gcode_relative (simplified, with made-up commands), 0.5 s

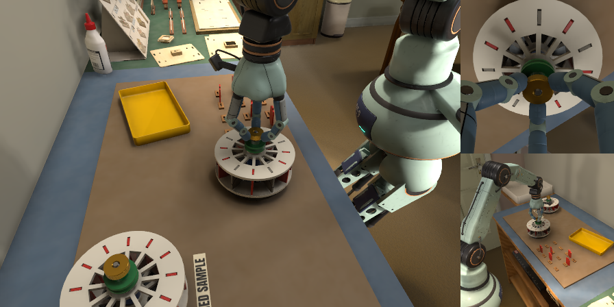R 414 336 136, 0 0 -100, -89 -46 0, 23, tips 0 -19 146, 17 11 145, -17 10 145. Base. Camera 444 801 487, 3 -75 -66, -100 -4 0

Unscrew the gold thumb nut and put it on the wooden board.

G91 G1 X0.4 Y0.4 Z-0.2 A0.0 B0.0 C0.0 S32.6
M100 (thumb) 0.0 -25.7 11.6
M100 (index) 26.3 18.2 15.1
M100 (middle) -29.7 13.8 15.6
